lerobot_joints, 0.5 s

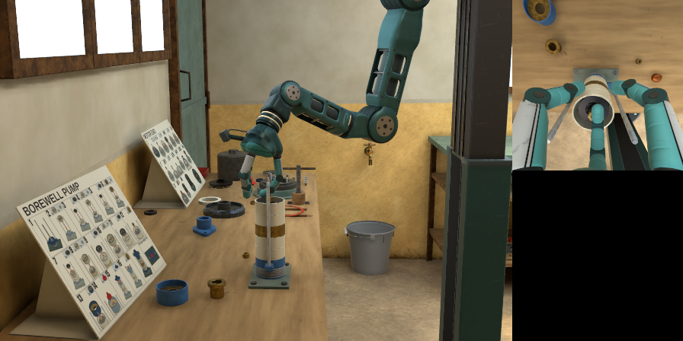R joints -25 7 109 20 -74 143, 453 199 216, 18 0 -98, -49 -87 -9, 36, tips 0 -28 152, 25 14 153, -19 11 150. Torso joints 834. Base. Camera 335 1666 565, 8 -98 -20, -100 -7 -2
{"j1.pos": -24.7, "j2.pos": 7.0, "j3.pos": 109.0, "j4.pos": 19.5, "j5.pos": -74.0, "j6.pos": 142.9, "grip.pos": 24, "thumb_x.pos": 0.0, "thumb_y.pos": -28.3, "thumb_z.pos": 152.4, "index_x.pos": 24.7, "index_y.pos": 14.3, "index_z.pos": 152.7, "middle_x.pos": -18.7, "middle_y.pos": 10.8, "middle_z.pos": 149.9, "t1.pos": 833.9, "forward.pos": 0.0, "left.pos": 0.0, "turn_left.pos": 0.0}

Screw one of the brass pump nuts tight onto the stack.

{"j1.pos": -27.1, "j2.pos": 3.2, "j3.pos": 113.2, "j4.pos": 17.8, "j5.pos": -74.0, "j6.pos": 145.2, "grip.pos": 28, "thumb_x.pos": 0.0, "thumb_y.pos": -28.0, "thumb_z.pos": 152.4, "index_x.pos": 24.7, "index_y.pos": 14.5, "index_z.pos": 152.6, "middle_x.pos": -25.6, "middle_y.pos": 14.5, "middle_z.pos": 152.9, "t1.pos": 833.8, "forward.pos": 0.1, "left.pos": 0.0, "turn_left.pos": 0.0}
